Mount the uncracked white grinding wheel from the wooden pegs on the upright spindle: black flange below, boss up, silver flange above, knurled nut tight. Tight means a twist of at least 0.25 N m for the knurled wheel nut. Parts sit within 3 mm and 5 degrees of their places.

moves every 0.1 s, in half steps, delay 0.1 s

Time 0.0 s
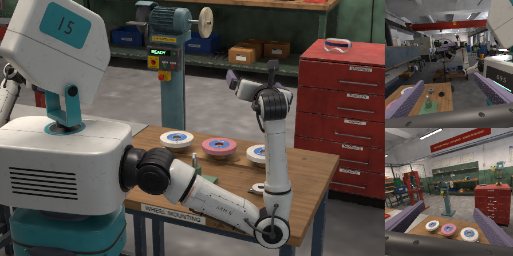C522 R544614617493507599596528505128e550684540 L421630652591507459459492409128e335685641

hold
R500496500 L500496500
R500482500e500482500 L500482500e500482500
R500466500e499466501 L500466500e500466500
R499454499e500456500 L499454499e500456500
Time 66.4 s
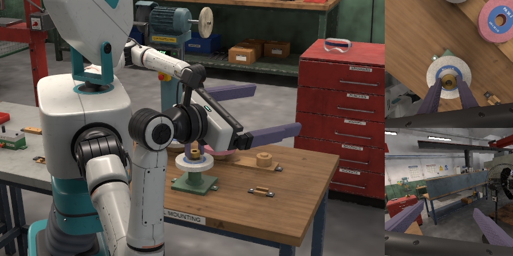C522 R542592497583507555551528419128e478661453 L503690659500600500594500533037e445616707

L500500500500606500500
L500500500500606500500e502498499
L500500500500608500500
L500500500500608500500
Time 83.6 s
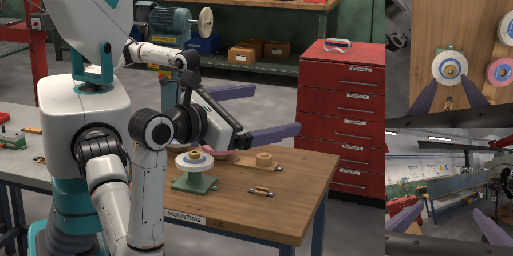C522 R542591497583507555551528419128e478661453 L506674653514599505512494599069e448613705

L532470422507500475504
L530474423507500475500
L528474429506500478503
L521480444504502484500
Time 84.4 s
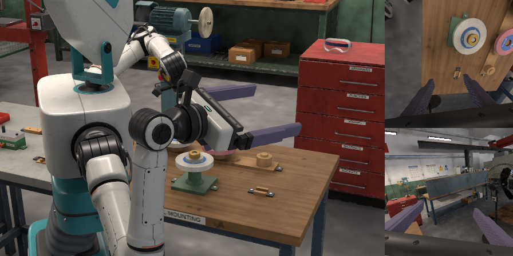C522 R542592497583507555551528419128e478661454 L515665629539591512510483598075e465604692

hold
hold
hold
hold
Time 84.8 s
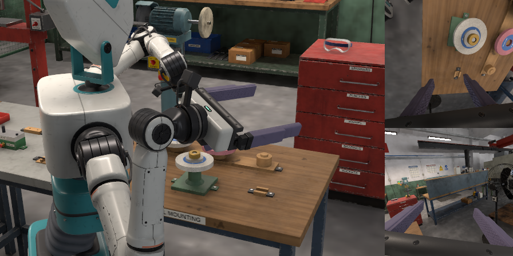C522 R542592497583507555551528419128e478661454 L515665629539591511510484598075e465604692

hold
hold
hold
hold
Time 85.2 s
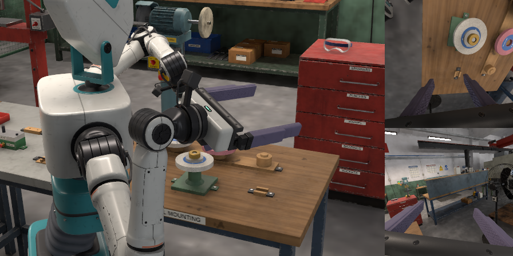C522 R542592497583507555551528419128e478661454 L515665629539591511510484598075e464604692

hold
hold
hold
hold
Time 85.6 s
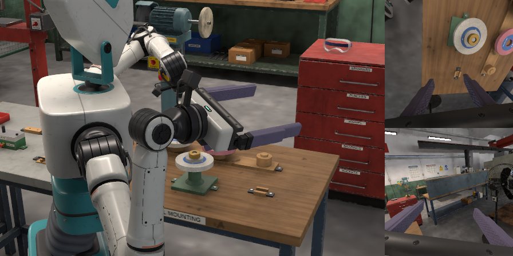C522 R542592497583507555551528419128e478661454 L515665629539591511510484598075e464604692

done
